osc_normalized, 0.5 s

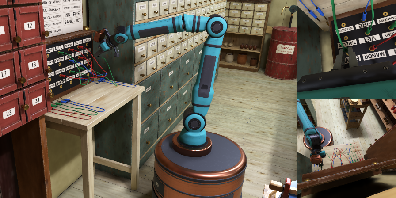R 684 139 208, 77 -2 -64, 2 100 0, 13. Camera -354 1794 678, 35 -86 -36, -92 -39 4

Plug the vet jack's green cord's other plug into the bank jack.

[0.138, -0.006, 0.000, 0.000, 0.000, 0.000, 1.00]
